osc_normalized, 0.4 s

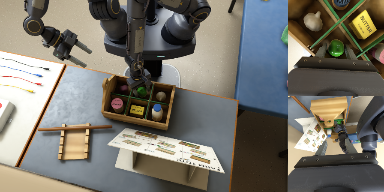R 317 -256 1107, 13 69 -71, -98 18 0, 60. L 336 -31 843, 20 13 -97, 57 -82 1, 59. Base. Camera 860 35 1892, -43 -5 -90, -5 100 -3

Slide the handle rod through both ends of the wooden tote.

[0.000, 0.000, 0.000, 0.000, 0.000, 0.000, -0.09, 0.014, -0.011, 0.250, -0.014, -0.004, 0.027, -0.08, 0.000, 0.000, 0.000]
